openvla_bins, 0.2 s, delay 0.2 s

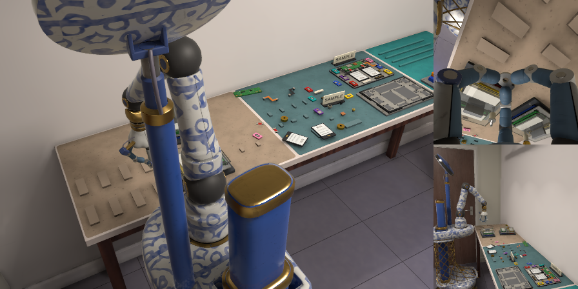R -225 57 1387, 4 76 64, -50 -54 68, 18, tips 0 -17 132, 15 8 131, -14 8 131. Base. Camera 1046, -4 -76 -64

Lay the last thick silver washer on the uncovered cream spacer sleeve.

128 128 128 128 128 128 5 128 128 128 127 128 128 128 128 128 121 111 128
